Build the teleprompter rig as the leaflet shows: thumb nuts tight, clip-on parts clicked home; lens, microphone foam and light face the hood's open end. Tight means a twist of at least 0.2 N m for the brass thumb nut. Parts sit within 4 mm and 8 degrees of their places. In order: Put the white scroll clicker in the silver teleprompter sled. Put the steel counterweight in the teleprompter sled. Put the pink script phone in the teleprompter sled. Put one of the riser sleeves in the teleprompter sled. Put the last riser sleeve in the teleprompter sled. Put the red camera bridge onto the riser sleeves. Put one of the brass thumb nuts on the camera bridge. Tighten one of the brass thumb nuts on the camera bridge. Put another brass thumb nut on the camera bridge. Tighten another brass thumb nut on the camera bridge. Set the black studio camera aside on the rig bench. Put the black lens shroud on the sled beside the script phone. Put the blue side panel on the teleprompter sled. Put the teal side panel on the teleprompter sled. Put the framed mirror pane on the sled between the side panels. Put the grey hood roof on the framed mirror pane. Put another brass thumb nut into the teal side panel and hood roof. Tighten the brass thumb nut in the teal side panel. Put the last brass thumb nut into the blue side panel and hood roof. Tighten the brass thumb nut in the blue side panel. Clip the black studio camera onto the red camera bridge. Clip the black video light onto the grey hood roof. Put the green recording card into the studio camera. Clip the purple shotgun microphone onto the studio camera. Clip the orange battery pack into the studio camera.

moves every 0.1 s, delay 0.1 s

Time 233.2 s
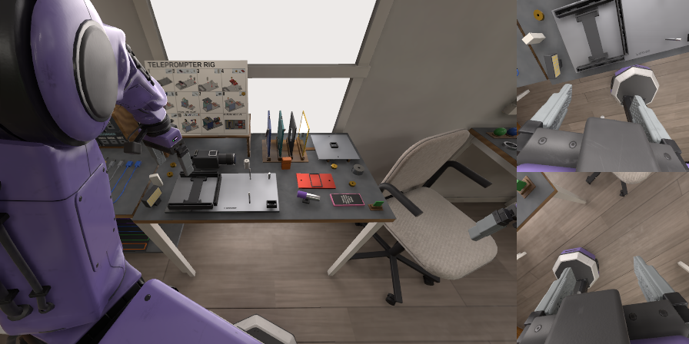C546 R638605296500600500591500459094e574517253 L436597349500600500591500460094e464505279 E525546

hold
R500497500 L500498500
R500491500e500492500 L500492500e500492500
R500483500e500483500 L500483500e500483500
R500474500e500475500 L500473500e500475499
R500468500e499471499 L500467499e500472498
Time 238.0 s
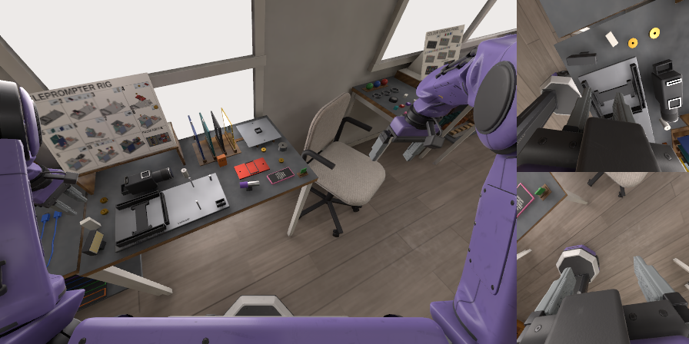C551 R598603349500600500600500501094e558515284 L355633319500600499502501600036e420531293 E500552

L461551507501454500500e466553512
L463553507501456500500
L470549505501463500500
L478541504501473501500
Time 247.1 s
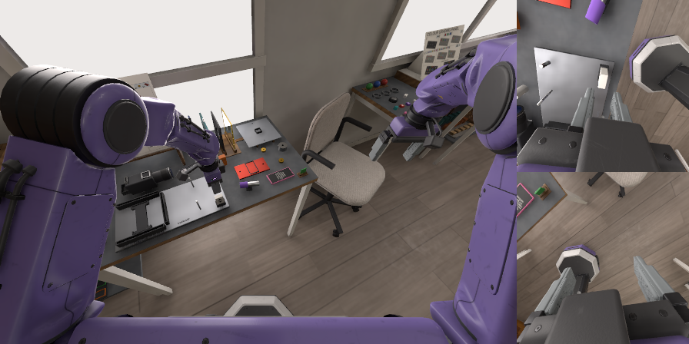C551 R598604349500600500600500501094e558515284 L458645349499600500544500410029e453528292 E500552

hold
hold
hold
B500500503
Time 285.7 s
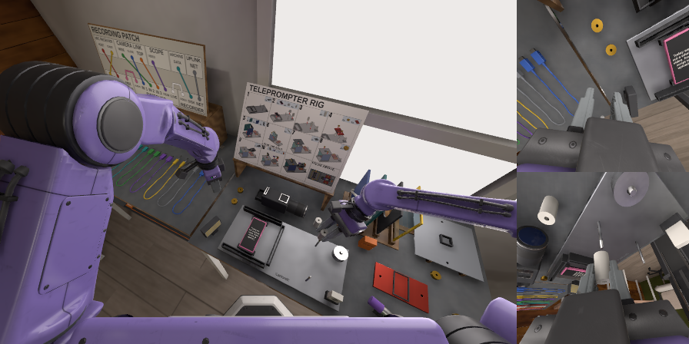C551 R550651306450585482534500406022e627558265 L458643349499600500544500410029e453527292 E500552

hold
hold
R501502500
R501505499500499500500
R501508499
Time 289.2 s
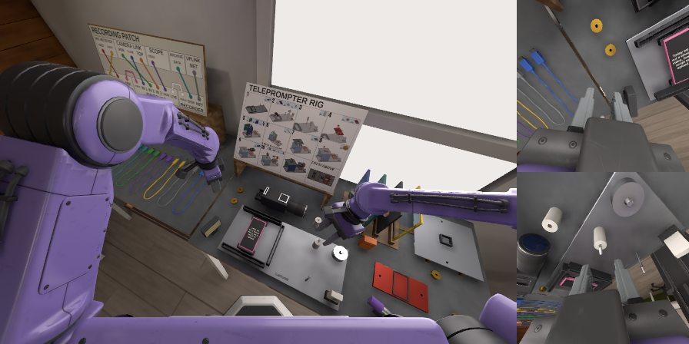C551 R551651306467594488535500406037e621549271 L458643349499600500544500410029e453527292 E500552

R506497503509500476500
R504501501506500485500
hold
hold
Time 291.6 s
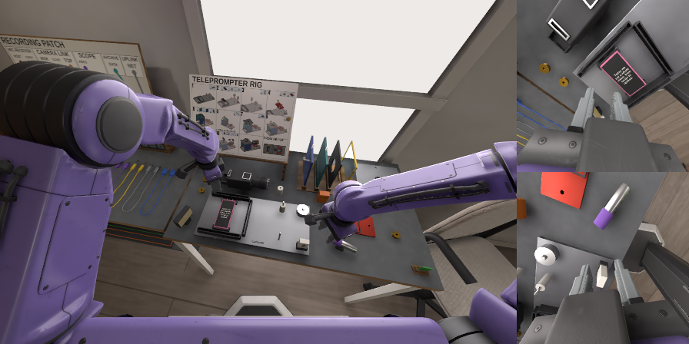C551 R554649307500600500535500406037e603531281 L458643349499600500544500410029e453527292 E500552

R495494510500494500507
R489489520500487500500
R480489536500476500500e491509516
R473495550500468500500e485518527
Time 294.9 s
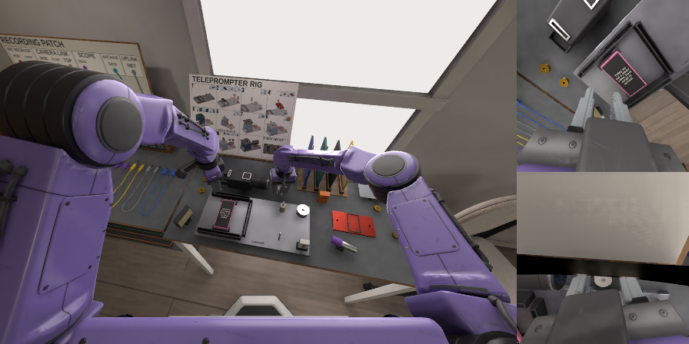C551 R522675364500600500600500509022e568576309 L458643348499600500544500410029e453527292 E500552

R500500500500501500478
hold
hold
R500493500
R500482500e508490499
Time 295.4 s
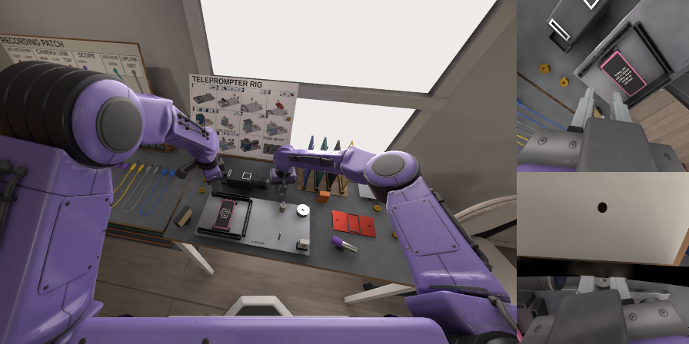C551 R522675364500600500600500509022e568576309 L458643348499600500544500410029e453527292 E500552

R500467495
R499453486
R498444477
R497441469e525453490
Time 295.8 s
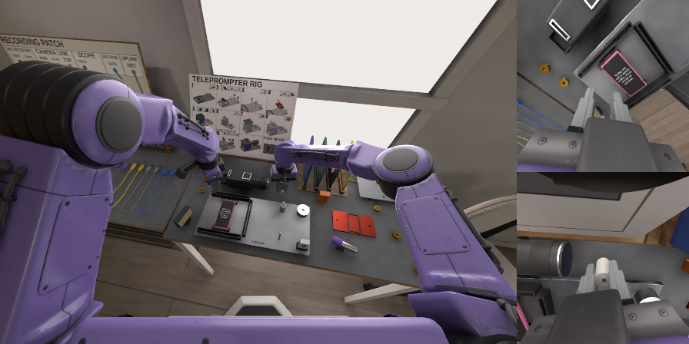C551 R522666363499600500600501509022e572570309 L458643348499600500544500410029e453527291 E500552

R496445462e525455487
R496451456e524459485
R495463448499499500500e520463485
R494478441e518470485
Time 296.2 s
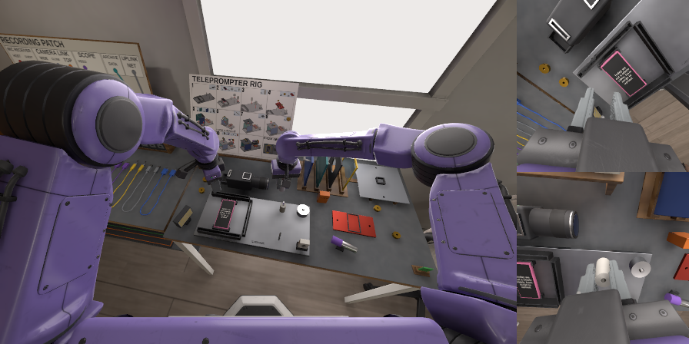C551 R521648352499600501600501509022e580555305 L458643348499600500544500410029e453527292 E500552

R494491435e513475487
R494498432e509479488
R493504431e505483491
R493510432e500486494
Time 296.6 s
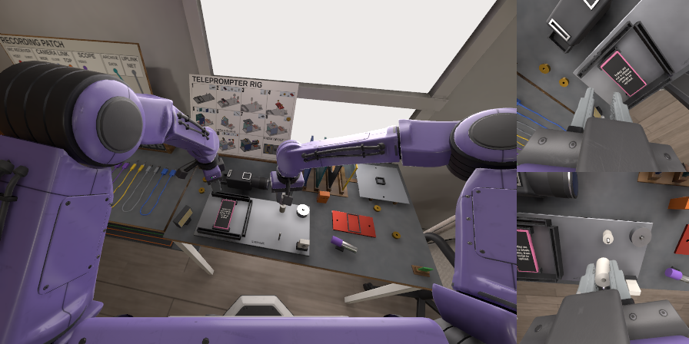C551 R519643333499600501600501509022e585546301 L458643348499600500544500410029e453527292 E500552

R495518442e495495500
R497524459e492502504
R498523477e493507506
hold
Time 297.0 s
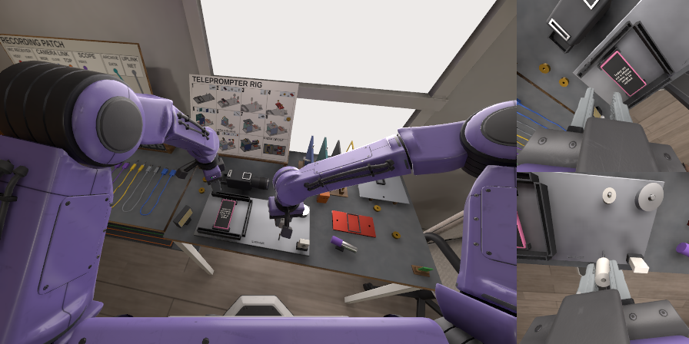C551 R518648314500600501600500509022e584543300 L458643349499600500544500410029e453527292 E500552

hold
R500502499
hold
hold
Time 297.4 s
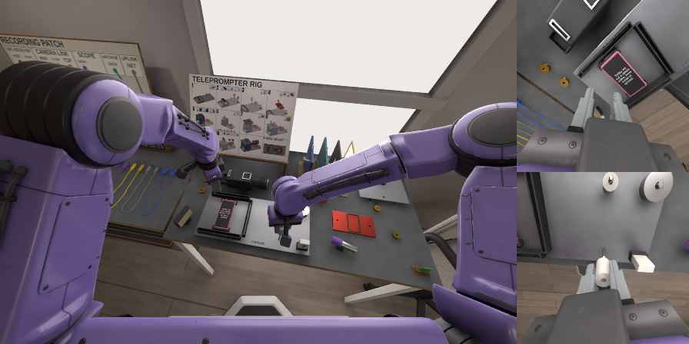C551 R518651311499600500600501509022e583544301 L458643348499600500544500410029e453527291 E500552

R501503500
R501506500500500499500
R501508500
R501508500
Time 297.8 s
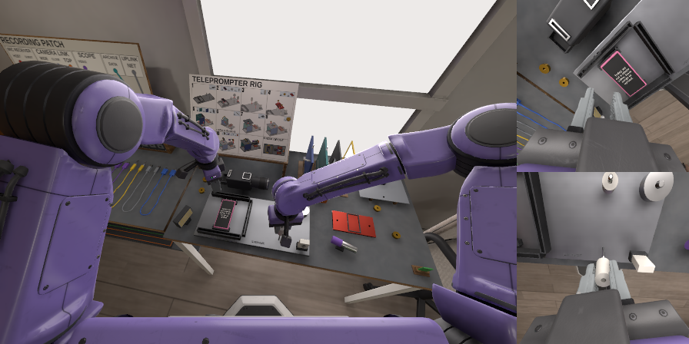C551 R518652311500600500600500509022e583545301 L458643348499600500544500410029e453527292 E500552

R500507500
R500506500
hold
hold
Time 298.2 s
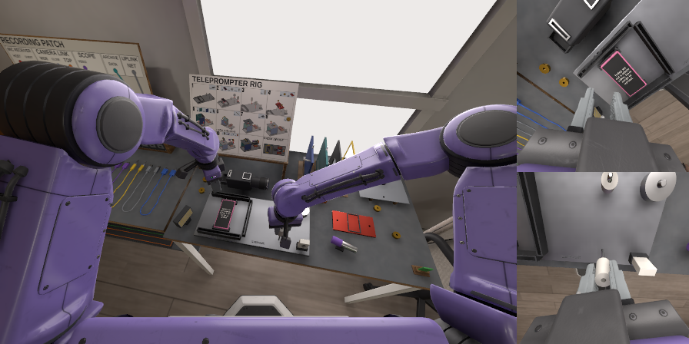C551 R518655311500600500600500509022e581546302 L458643348499600500544500410029e453527292 E500552

hold
hold
R500510499
R500520499e496514506
R500528499e495519508
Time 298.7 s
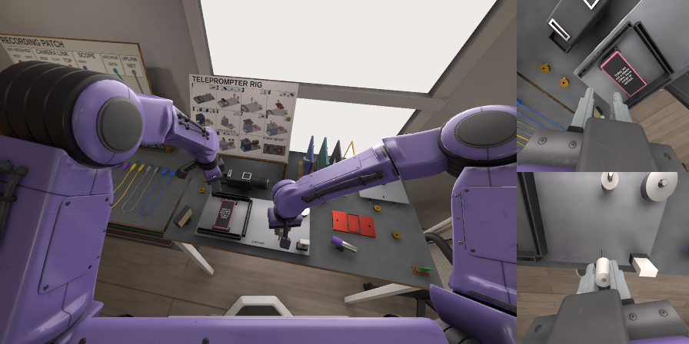C551 R518656311500600500600500509022e581546302 L458643348499600500544500410029e453527292 E500552

R500530500
R500531500
R500529500
R500522500
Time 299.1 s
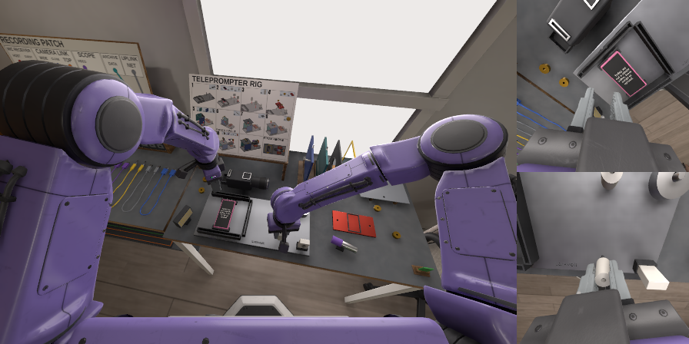C551 R518666311500600500600500509022e578554306 L458643348499600500544500410029e453527291 E500552

R500514500
R500507500
R500503500500499500515
hold
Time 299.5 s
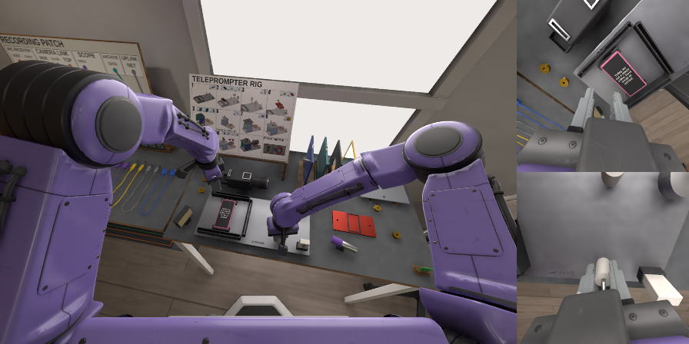C551 R518671311500600500600500509022e577556306 L458643348499600500544500410029e453527291 E500552

hold
hold
R500498500
R500488500e507493497
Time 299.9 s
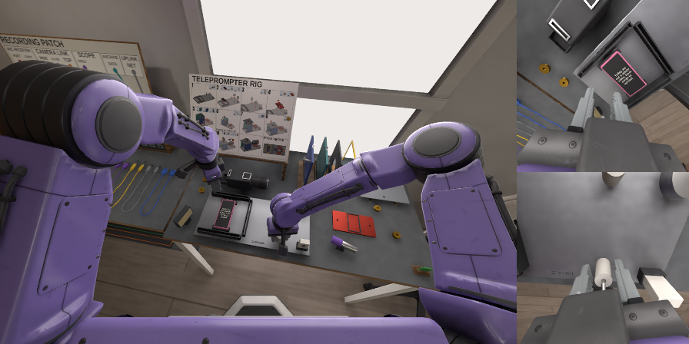C551 R518671311500600500599500510037e576556306 L458643348499600500544500410029e453527291 E500552

R501474500e510485494
R504458501500498500500e519473488
R511448502500495500540e527467482
R525449505500488500540e540472476
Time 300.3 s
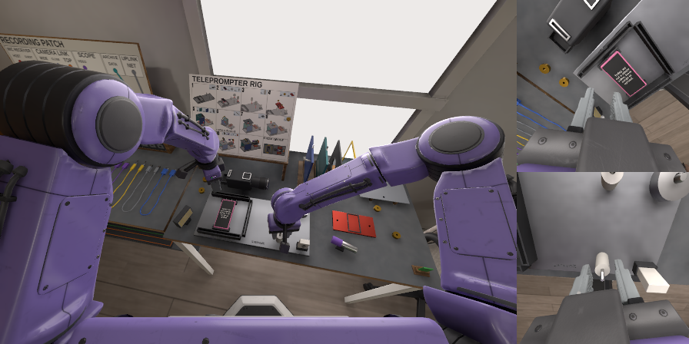C551 R519663312500600500599500511037e579552305 L458643348499600500544500410029e453527291 E500552

R540457508500481500540e552481470
R555474512500474500518e559495467
R563489514500470500500e560507465
R567500514499468499500e557515464
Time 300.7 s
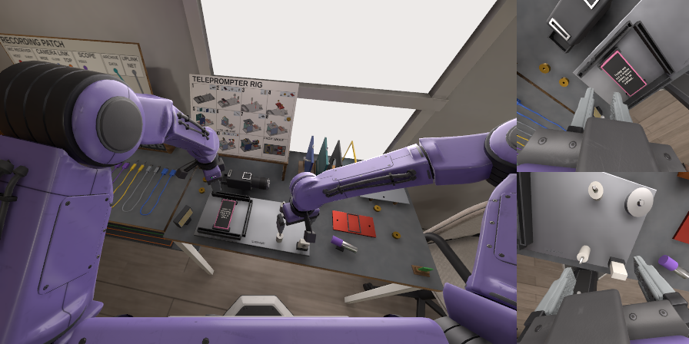C551 R534650315499600501593500536094e599546294 L458643349499600500544500410029e453527292 E500552

R568505514499467499500e553520462
R567510514500467499500e546522462
R567515515500468499500e541524463
R566519514500468499500e534525466
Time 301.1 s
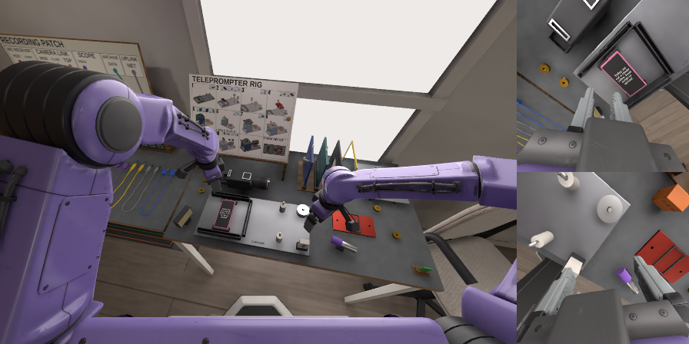C551 R552651320499600500577500563094e612551284 L458643348499600500544500410029e453527292 E500552

R566521514500468499500e529524467
R565523513500469499500e523522471
R564525513500470499500e518522475
R561530513501471499500
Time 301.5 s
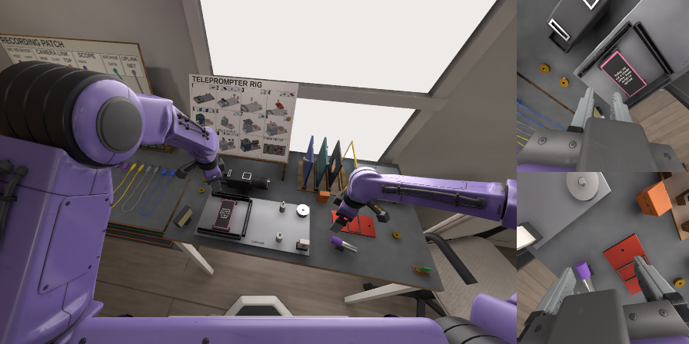C551 R573658325499600500551500586094e622559274 L458643348499600500544500410029e453527292 E500552

R557535512501473499500
R545535510501478499500
R532531507500485499500
R518521504500491499500
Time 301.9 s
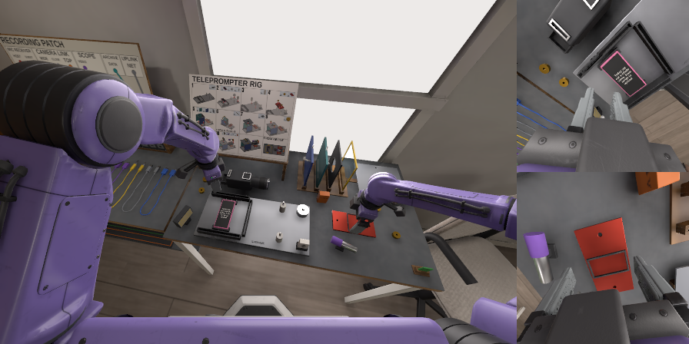C551 R590668329500600500524500597094e626565269 L458643348499600500544500410029e453527292 E500552

hold
hold
hold
hold
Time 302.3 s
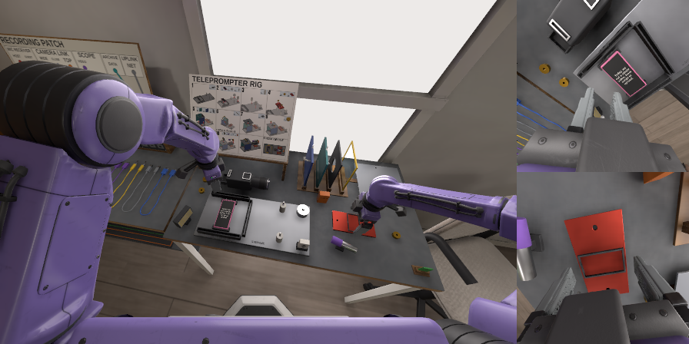C551 R594672329500600500518500598094e625566271 L458643348499600500544500410029e453527292 E500552

hold
R500506500
R500511500
R500515499500501501500
R500516499
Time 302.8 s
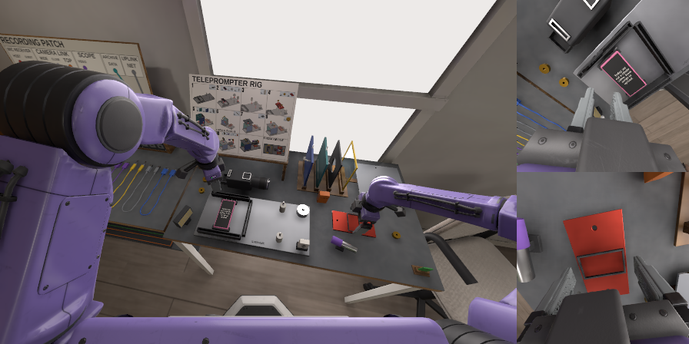C551 R594674329500600500519500598094e625566272 L458643348499600500544500410029e453527292 E500552

R500513500
R500511500
R500506500
R500504499500500500460
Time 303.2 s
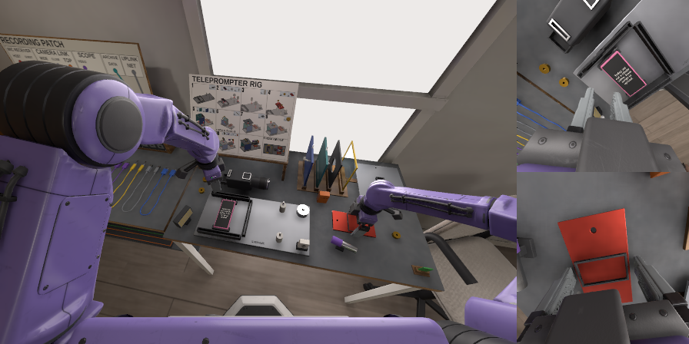C551 R594678329500600500519500598094e624568274 L458643348499600500544500410029e453527292 E500552

R500502500500500500460
R500501500500500500460
R500501500500500500490
R500501500500500500490
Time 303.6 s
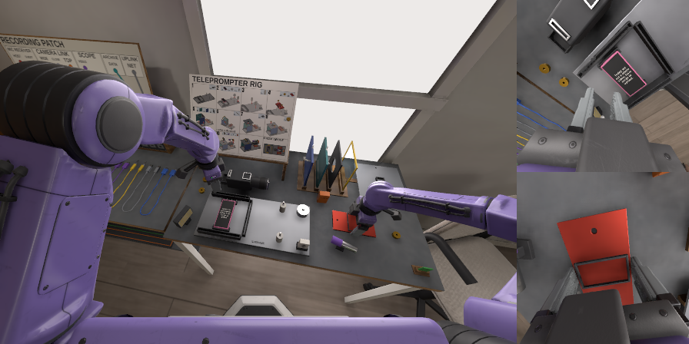C551 R594679329499600500519500598083e623568274 L458643349499600500544500410029e453527292 E500552

R500501500500500500490
R500499500
R500489500
R498476500500498500500e508495485
R486460500501491500500
R472451499500483500500
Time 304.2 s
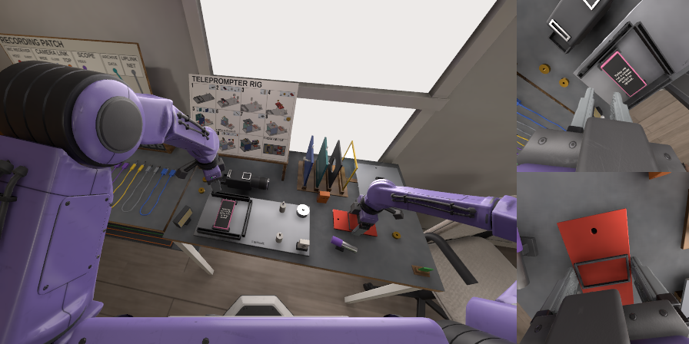C552 R593675329499600500518500598083e624567272 L458643348499600499544500410029e453527291 E500552

R456451499500474500500
R446456499500467500500
R439464499500462500500
R435470498500460500500e481484527
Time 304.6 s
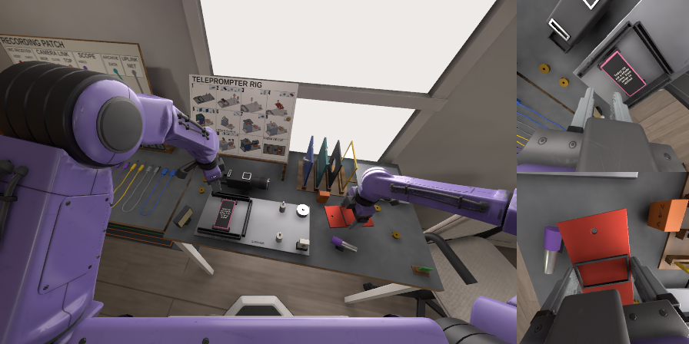C551 R580661329499600500490500599083e625563271 L458643348499600500544500410029e453527292 E500552

R433474498500459500500e476485532
R433476497500459500500e474488533
R432479497500458500500e468488536
R432483498500457500500e466492536
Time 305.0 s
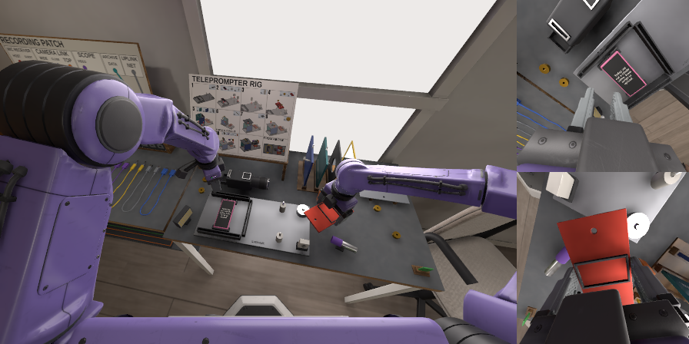C551 R559652328500600500447500585083e618558280 L458643348499600500544500410029e453527291 E500552

R430488498500457501500
R430493498500457501500
R431501498500458501500
R435509498500460501500e452511534
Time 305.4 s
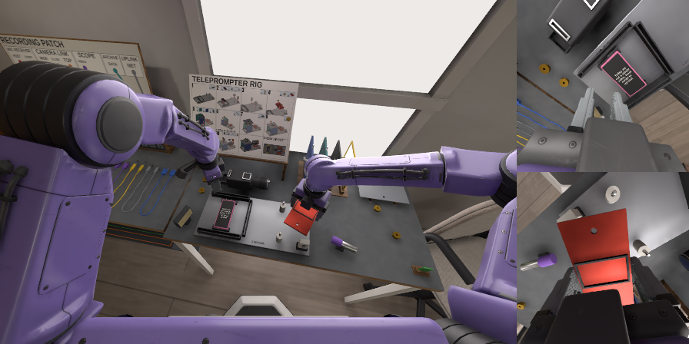C551 R534649327500600499411500545083e601555295 L458643348499600500544500410029e453527291 E500552

R449518498500469501500e463518526
R467523498500480501500
R484519499501490501500
hold
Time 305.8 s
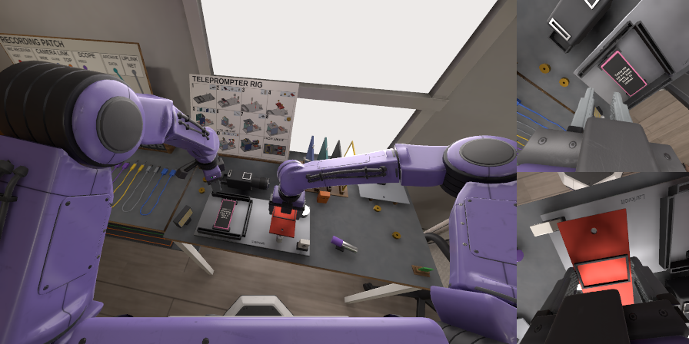C551 R521655326500600499402500518083e591561302 L458643348499600500544500410029e453527291 E500552

hold
hold
hold
R500502500
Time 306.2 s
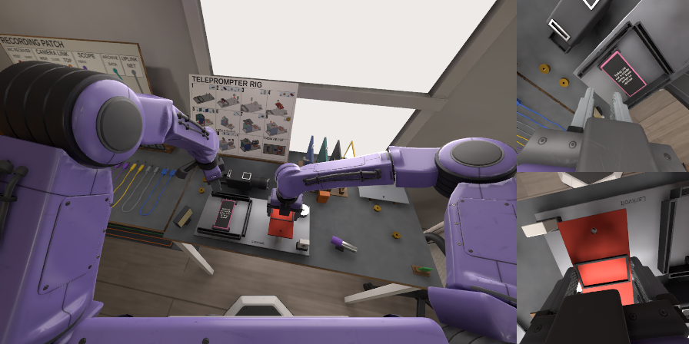C551 R520656326499600500401499517083e590561303 L458643348499600500544500410029e453527292 E500552

R501505500500501499500
R501507499
R501507499
R500506499
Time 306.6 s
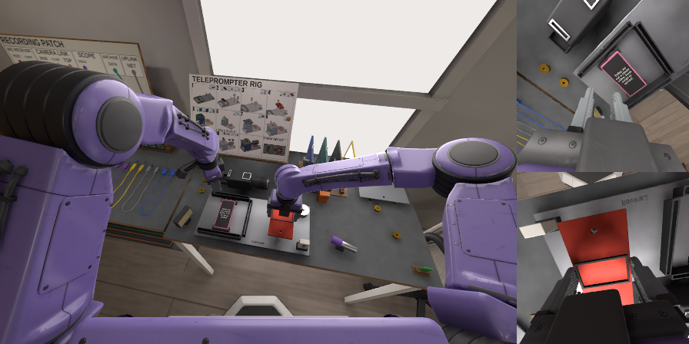C551 R520658326500600500402500517083e590562303 L458643348499600500544500410029e453527291 E500552

R500505500
hold
hold
hold
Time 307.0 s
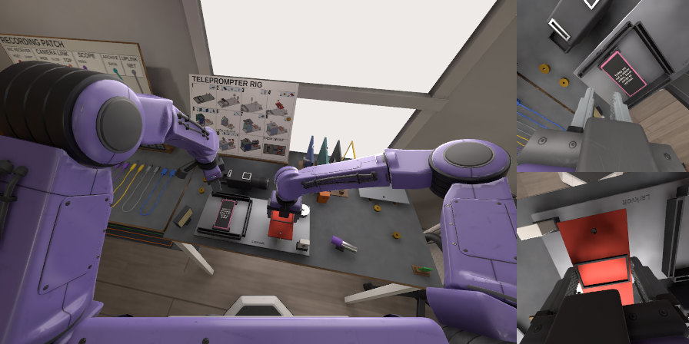C551 R521660326500600500402500517083e589563303 L458643348499600500544500410029e453527291 E500552

R500499499
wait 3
R500507500
R500513500
R500515500
R500510500
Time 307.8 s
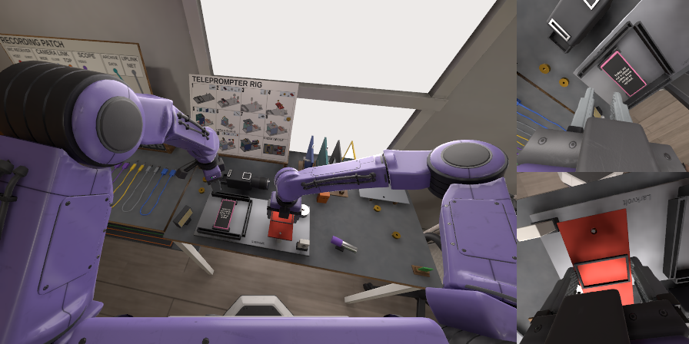C551 R520662326500600500402500518083e589564304 L458643348499600500544500410029e453527292 E500552

R500505500
R500502499500500500510
hold
hold
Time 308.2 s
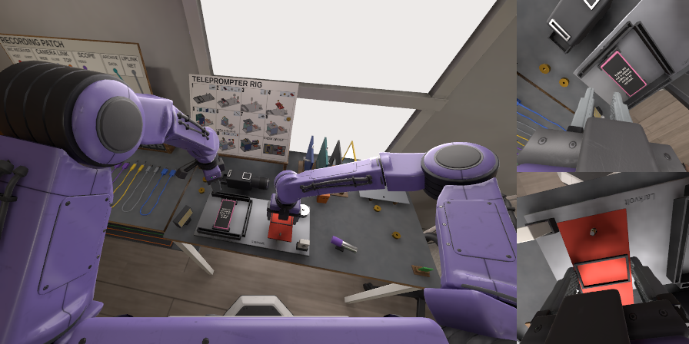C551 R521664326500600499402500518085e588565304 L458643348499600500544500410029e453527292 E500552

hold
R500498500
R500488500e504497498
R503476501
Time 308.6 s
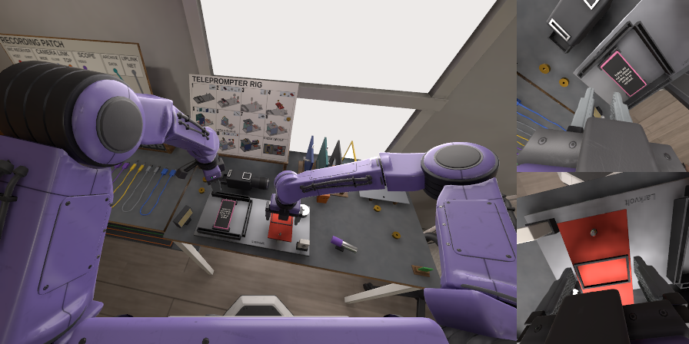C551 R521664326500600500402500517093e588565304 L458643348499600500544500410029e453527292 E500552

R518467503500501500500
R537467507500502500500
R554475509500504500500e544486472
R565485511500505500460e548495467
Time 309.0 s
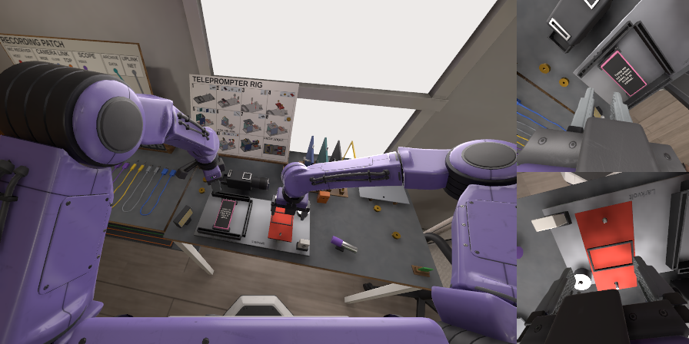C551 R527655328500600500402500519093e594561301 L458643348499600500544500410029e453527292 E500552

R570494511499505500460e547503465
R572499512499505500465e543506464
R572502512499505499500e539509464
R572504512500506499500
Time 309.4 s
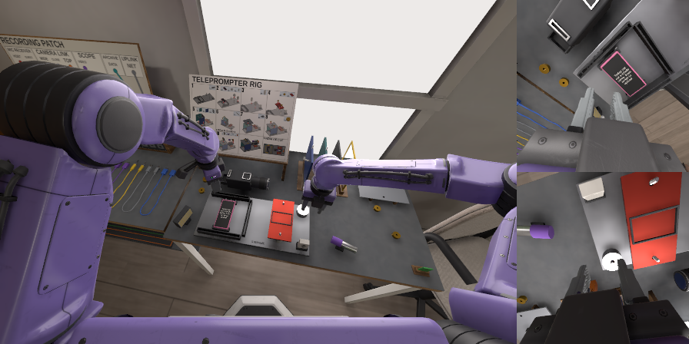C551 R549652332500600499403500524044e609560290 L458643348499600500544500410029e453527292 E500552

R572504512500506499500
R572505512500505500500
R572505512500505499500
R571507512500505499500
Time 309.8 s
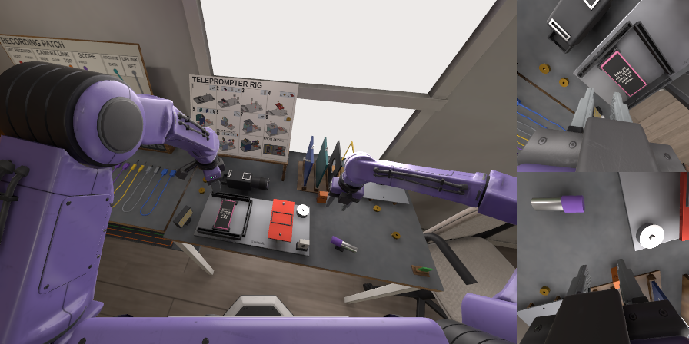C551 R572654336500600499405500530044e620563279 L458644348499600500544500410029e453527292 E500552

R570511512500505499500e513512479
R569516512500505500500
R569520512501505500500
R569522512501505499500
